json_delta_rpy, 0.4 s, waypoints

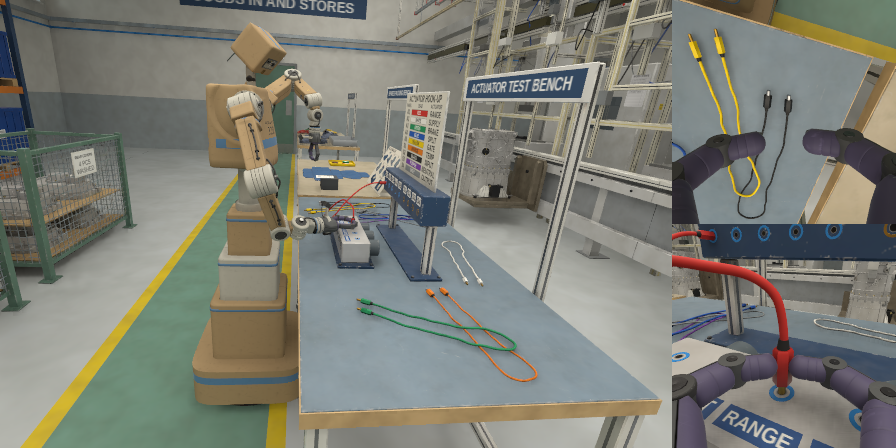R 430 -273 115, 90 43 -1, 43 -90 -2, 7, tips 0 -13 130, 0 11 130. L 292 362 240, 0 0 -100, -31 95 0, 25, tips 0 21 130, 0 -21 130. Base. Camera 212 -1613 550, 10 94 -32, 99 -9 5

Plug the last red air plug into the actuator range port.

{"right": {"position": {"x": -0.3, "y": -0.4, "z": -6.3}, "rotation": {"roll": -0.1, "pitch": 0.1, "yaw": 0.1}, "grip": 0.00, "thumb": {"thumb_x": 0.0, "thumb_y": 14.2, "thumb_z": -9.9}, "index": {"index_x": 0.0, "index_y": -21.9, "index_z": -16.0}}, "left": {"position": {"x": 0.0, "y": 0.1, "z": 0.0}, "thumb": {"thumb_x": 0.0, "thumb_y": 0.2, "thumb_z": -0.5}, "index": {"index_x": 0.0, "index_y": -0.3, "index_z": 0.1}}}
